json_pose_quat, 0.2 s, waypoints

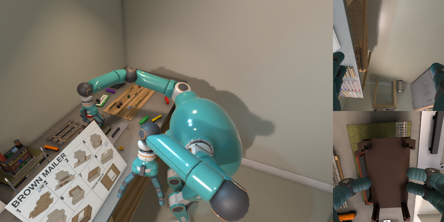R 589 -104 96, -1 0 -100, -92 39 0, 49, tips 0 -33 132, 12 33 133, -12 33 133. L 299 382 207, 12 47 -88, -96 27 1, 126, tips 0 75 145, 12 -74 147, -12 -74 147. Base. Camera 273 717 866, -9 -77 -63, -100 6 6
{"right": {"position": [0.589, -0.104, 0.096], "rotation": [0.003, 0.550, -0.835, 0.000], "gripper": 0.049, "thumb": [0.000, -0.033, 0.132], "index": [0.012, 0.033, 0.133], "middle": [-0.012, 0.033, 0.133]}, "left": {"position": [0.299, 0.382, 0.207], "rotation": [0.195, -0.586, 0.771, 0.154], "gripper": 0.126, "thumb": [0.000, 0.075, 0.145], "index": [0.012, -0.074, 0.147], "middle": [-0.012, -0.074, 0.147]}, "base": [0.000, 0.000, 0.000]}

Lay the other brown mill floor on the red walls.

{"right": {"position": [0.594, -0.098, 0.088], "rotation": [0.000, 0.551, -0.835, 0.000], "gripper": 0.034, "thumb": [0.000, -0.026, 0.129], "index": [0.012, 0.027, 0.132], "middle": [-0.012, 0.027, 0.132]}, "left": {"position": [0.299, 0.381, 0.207], "rotation": [0.193, -0.588, 0.770, 0.154]}, "base": [0.000, 0.001, 0.001]}
